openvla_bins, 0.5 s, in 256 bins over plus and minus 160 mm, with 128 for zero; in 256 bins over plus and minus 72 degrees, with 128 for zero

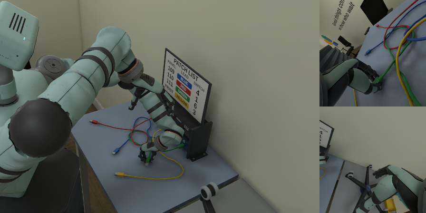R -25 5 839, -8 79 61, 100 9 1, 81, tips 13 -10 103, 18 89 104, 3 90 105. L -54 231 1388, -8 81 58, 99 15 -8, 12, tips 13 -24 105, 21 -48 106, 5 -48 106. Base. Camera 1824, 8 -79 -61

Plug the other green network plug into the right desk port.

128 128 128 128 128 128 255 128 128 128 128 128 128 128 128 128 128 123 123 128 128 128 0 130 113 122 127 134 125 127 133 124 128 128 128
